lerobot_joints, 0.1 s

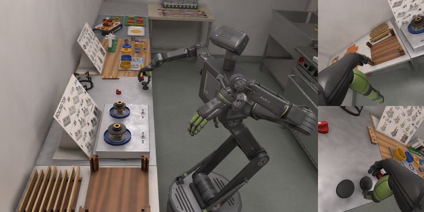R joints 104 116 -117 109 -131 54 -124, 286 -623 26, 0 0 -100, 67 -75 0, 48, tips 15 15 124, 24 79 125, 6 79 125, -10 40 66, -22 39 60. L joints 34 110 4 120 108 -81 30, 331 373 354, 0 0 -100, -100 0 0, 96, tips 15 12 123, 21 -106 124, 4 -106 125, -13 -107 122, -28 -104 102. Torso joints 404. Base. Camera 827 1192 1060, -29 -78 -55, -95 31 5
{"right_j1.pos": 104.4, "right_j2.pos": 116.2, "right_j3.pos": -117.1, "right_j4.pos": 108.9, "right_j5.pos": -131.4, "right_j6.pos": 54.3, "right_j7.pos": -123.8, "right_grip.pos": 50, "right_thumb_x.pos": 15.1, "right_thumb_y.pos": 15.2, "right_thumb_z.pos": 124.2, "right_index_x.pos": 23.8, "right_index_y.pos": 78.6, "right_index_z.pos": 125.5, "right_middle_x.pos": 6.2, "right_middle_y.pos": 78.8, "right_middle_z.pos": 124.9, "right_ring_x.pos": -9.8, "right_ring_y.pos": 40.3, "right_ring_z.pos": 65.9, "right_little_x.pos": -21.6, "right_little_y.pos": 39.5, "right_little_z.pos": 59.5, "left_j1.pos": 34.1, "left_j2.pos": 110.0, "left_j3.pos": 4.1, "left_j4.pos": 120.1, "left_j5.pos": 108.0, "left_j6.pos": -80.9, "left_j7.pos": 29.9, "left_grip.pos": 100, "left_thumb_x.pos": 15.0, "left_thumb_y.pos": 12.0, "left_thumb_z.pos": 123.1, "left_index_x.pos": 21.1, "left_index_y.pos": -105.7, "left_index_z.pos": 124.2, "left_middle_x.pos": 4.0, "left_middle_y.pos": -106.2, "left_middle_z.pos": 125.3, "left_ring_x.pos": -12.6, "left_ring_y.pos": -106.9, "left_ring_z.pos": 121.5, "left_little_x.pos": -28.2, "left_little_y.pos": -104.4, "left_little_z.pos": 102.2, "t1.pos": 403.8, "forward.pos": 0.0, "left.pos": 0.0, "turn_left.pos": 0.0}

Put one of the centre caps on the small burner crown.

{"right_j1.pos": 104.1, "right_j2.pos": 115.8, "right_j3.pos": -119.0, "right_j4.pos": 108.2, "right_j5.pos": -132.6, "right_j6.pos": 52.4, "right_j7.pos": -122.4, "right_grip.pos": 49, "right_thumb_x.pos": 15.1, "right_thumb_y.pos": 16.2, "right_thumb_z.pos": 124.2, "right_index_x.pos": 23.8, "right_index_y.pos": 77.6, "right_index_z.pos": 125.5, "right_middle_x.pos": 6.2, "right_middle_y.pos": 77.8, "right_middle_z.pos": 124.9, "right_ring_x.pos": -9.9, "right_ring_y.pos": 39.9, "right_ring_z.pos": 66.3, "right_little_x.pos": -21.4, "right_little_y.pos": 39.5, "right_little_z.pos": 59.6, "left_j1.pos": 34.1, "left_j2.pos": 110.0, "left_j3.pos": 4.1, "left_j4.pos": 120.1, "left_j5.pos": 108.0, "left_j6.pos": -80.9, "left_j7.pos": 29.9, "left_grip.pos": 100, "left_thumb_x.pos": 15.0, "left_thumb_y.pos": 12.0, "left_thumb_z.pos": 123.1, "left_index_x.pos": 21.1, "left_index_y.pos": -105.7, "left_index_z.pos": 124.2, "left_middle_x.pos": 4.0, "left_middle_y.pos": -106.2, "left_middle_z.pos": 125.3, "left_ring_x.pos": -12.6, "left_ring_y.pos": -106.9, "left_ring_z.pos": 121.5, "left_little_x.pos": -28.2, "left_little_y.pos": -104.4, "left_little_z.pos": 102.2, "t1.pos": 403.8, "forward.pos": 0.1, "left.pos": 0.0, "turn_left.pos": 0.0}
